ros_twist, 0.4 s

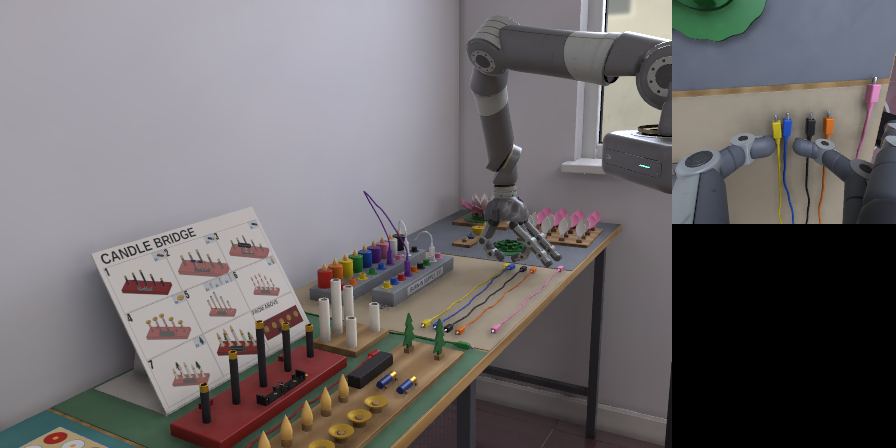R 172 -541 28, -5 5 -100, -70 72 7, 20, tips 0 -23 158, 30 125 157, 0 21 160, -30 124 157. Base. Camera 798 1182 570, -9 -97 -23, -99 10 -4

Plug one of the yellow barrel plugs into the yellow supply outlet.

twist: {linear: {x: 0.033, y: 0.050, z: 0.000}, angular: {x: -0.03, y: -0.03, z: -0.05}}
gripper: {position: 0.020}
thumb: {thumb_x: 0.000, thumb_y: 0.000, thumb_z: 0.000}
index: {index_x: 0.000, index_y: 0.000, index_z: 0.000}
middle: {middle_x: 0.000, middle_y: 0.000, middle_z: 0.000}
ring: {ring_x: 0.000, ring_y: 0.000, ring_z: 0.000}
cmd_vel: {linear: {x: 0.000, y: 0.000}, angular: {z: 0.000}}
